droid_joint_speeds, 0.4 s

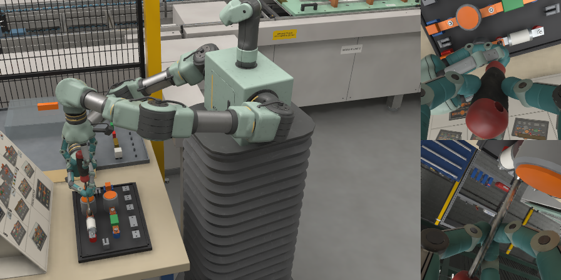R joints 56 33 -65 82 -68 53 4, 560 -5 987, 8 95 -31, -100 9 0, 0, tips 0 -8 145, 5 5 144, -7 3 144. L joints 104 3 -100 66 -107 107 121, 559 -22 1093, -1 0 -100, -6 100 0, 27, tips 0 20 143, 19 -9 144, -22 -10 145. Torso joints 424. Base. Camera 777 1275 2027, -37 -75 -56, -90 43 3

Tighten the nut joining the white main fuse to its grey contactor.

[0.00, 0.00, 0.00, 0.00, 0.00, 0.00, 0.00, 0.71, 0.000, -0.051, 0.010, 0.057, 0.032, 0.013, -0.053, 0.032, 0.014, 0.00, 0.00, 0.00, 0.00, 0.00, 0.00, 0.00, 0.80, 0.000, 0.012, 0.004, 0.019, -0.005, 0.007, -0.018, -0.009, 0.008, 0.000, 0.000, 0.000, 0.000]
